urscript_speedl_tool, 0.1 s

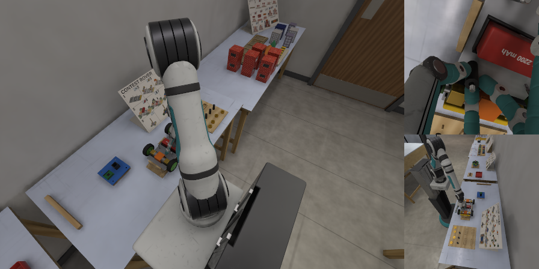R -112 794 527, 0 100 1, -44 -1 90, 15, tips 0 -15 146, 100 -33 140, 9 12 147, -9 13 147, -89 -29 145. Base. Camera 1735, 0 81 59, 100 0 0

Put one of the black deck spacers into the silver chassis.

speedl(in_tool([0.000, 0.000, 0.000, 0.00, 0.00, 0.00]), a=5)
rq_move(220)
set_thumb([0.000, -0.040, -0.002])
set_index([0.000, 0.000, 0.000])
set_middle([0.027, 0.043, 0.002])
set_ring([-0.023, 0.033, 0.000])
set_little([-0.010, 0.000, 0.000])
set_base([0.000, 0.000, 0.00])
